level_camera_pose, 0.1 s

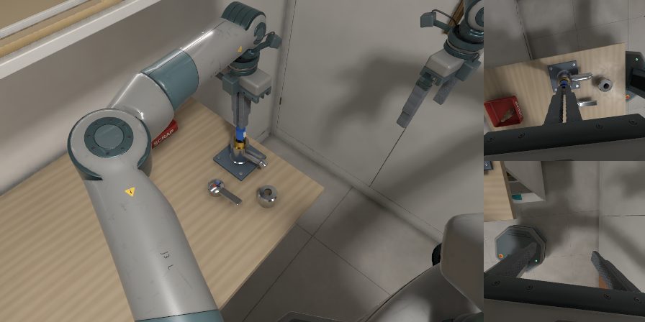R 442 568 573, 0 100 0, 82 0 57, 128. L 8 612 570, 0 100 0, 72 0 -69, 7. Base. Camera 771, 1 81 59, 100 -2 0
R610642393500600500582500557128 L502653392500600500572500431007 B500500500

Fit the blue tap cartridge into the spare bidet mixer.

L502656392500600500573500431000
